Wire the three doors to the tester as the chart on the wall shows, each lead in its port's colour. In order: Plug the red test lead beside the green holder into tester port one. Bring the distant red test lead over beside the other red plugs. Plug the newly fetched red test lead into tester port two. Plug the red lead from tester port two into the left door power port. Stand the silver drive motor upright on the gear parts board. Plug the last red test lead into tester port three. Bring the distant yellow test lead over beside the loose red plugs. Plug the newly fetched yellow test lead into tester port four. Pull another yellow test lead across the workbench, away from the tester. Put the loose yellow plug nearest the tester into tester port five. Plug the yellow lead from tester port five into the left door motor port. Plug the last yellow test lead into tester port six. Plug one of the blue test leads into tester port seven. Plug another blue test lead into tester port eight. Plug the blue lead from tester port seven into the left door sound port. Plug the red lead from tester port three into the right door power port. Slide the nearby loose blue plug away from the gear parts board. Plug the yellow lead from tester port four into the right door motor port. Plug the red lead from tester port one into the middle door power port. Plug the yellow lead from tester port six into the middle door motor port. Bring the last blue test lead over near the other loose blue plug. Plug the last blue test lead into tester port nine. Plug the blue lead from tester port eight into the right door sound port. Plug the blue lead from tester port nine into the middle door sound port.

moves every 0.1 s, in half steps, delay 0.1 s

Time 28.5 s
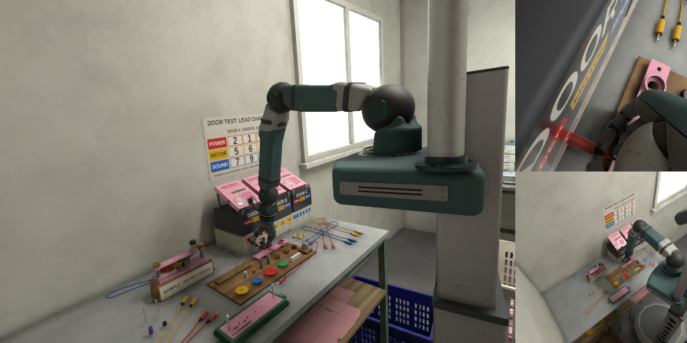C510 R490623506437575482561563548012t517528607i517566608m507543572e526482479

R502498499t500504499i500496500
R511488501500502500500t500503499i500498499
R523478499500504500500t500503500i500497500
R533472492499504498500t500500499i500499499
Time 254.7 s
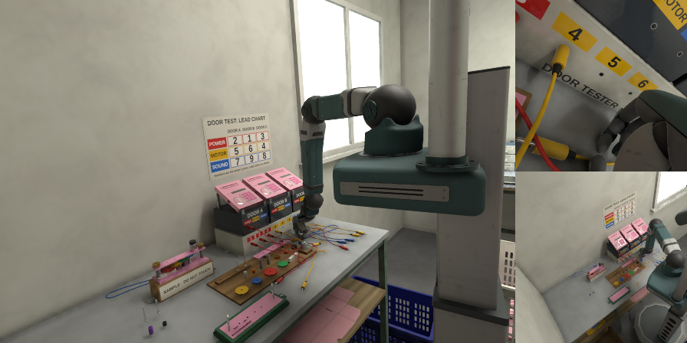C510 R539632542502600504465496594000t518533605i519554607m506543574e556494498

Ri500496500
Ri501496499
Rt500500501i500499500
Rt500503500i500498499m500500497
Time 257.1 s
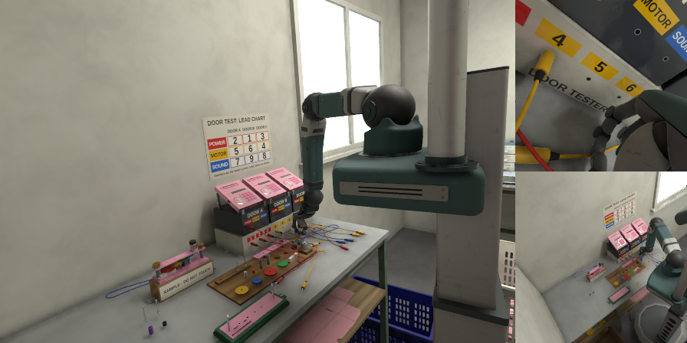C510 R540629544502600504466496594000t518538606i520549608m506545565e557491499

R508500509498512507500m500499502
R515498514496518511500t500501499m500499502
R520498517496522511500
R520498517498520513500m500500501
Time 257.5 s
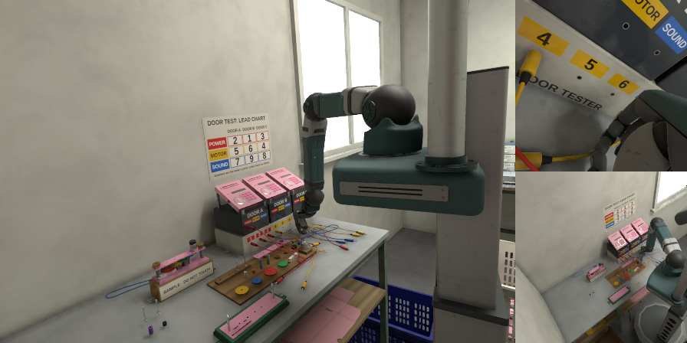C510 R542629546497600503475496597000t518538606i519550607m507544567e560491499

R517498514498518510500
R511498509498512507500t500501500
hold
hold
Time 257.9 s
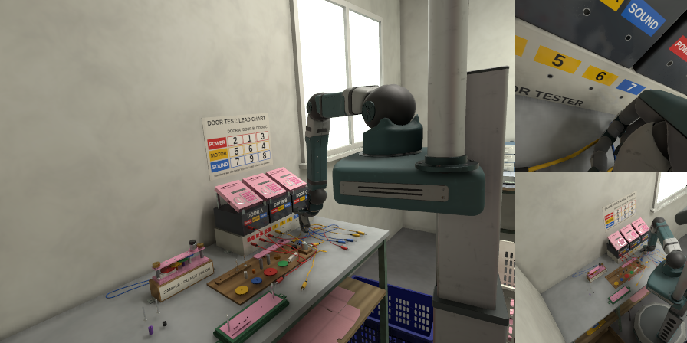C510 R544628548491600502486497599000t518538606i519550607m507544568e562491500

hold
R497500497503492495500
R492500491505480488500t500499500i499503500m500500502
R484498485509466477500t500496501i499508501m500499504
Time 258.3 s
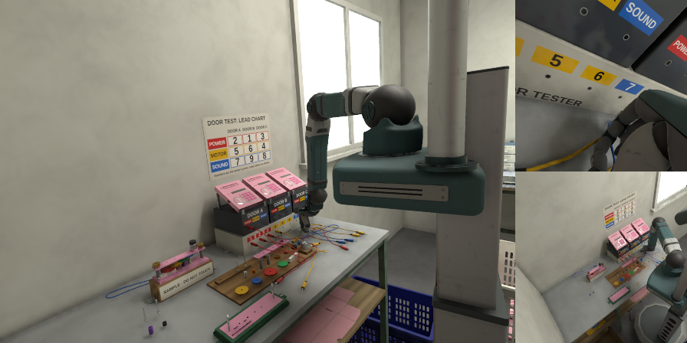C510 R544628548493600503482496598000t517538606i519550607m507544568e561491500

R479496479513454470500t500494501i499511501m500498504
R476496476515448466500m500499503
R476498476514450467500m500500502
R479506482510460475500m500502502
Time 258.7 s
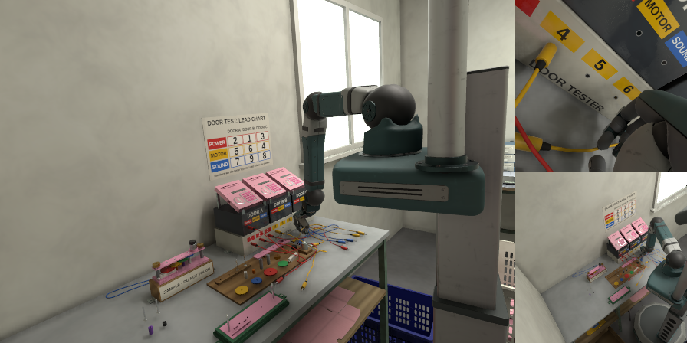C510 R540628543515598515446495584005t517532607i518561608m507542572e556490498

R485514486508474485500
R491518492505488493500
R495518494
R497514497
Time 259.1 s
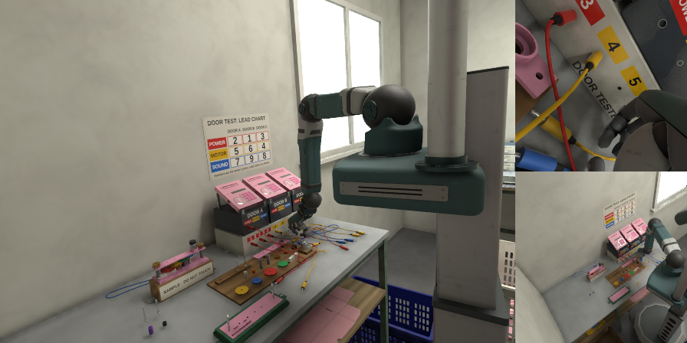C510 R538631542520596521436496577006t517532607i518562608m507544574e554493498

R499510498500500500500
R500510500
R500510500
R500510500t501500500
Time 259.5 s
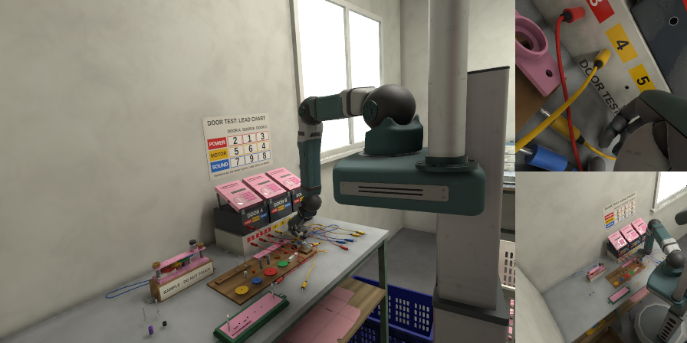C510 R538632542520596521436496577006t517532606i518561607m507544574e554494498

Ri499500500
hold
Rt501500501i499501501
hold
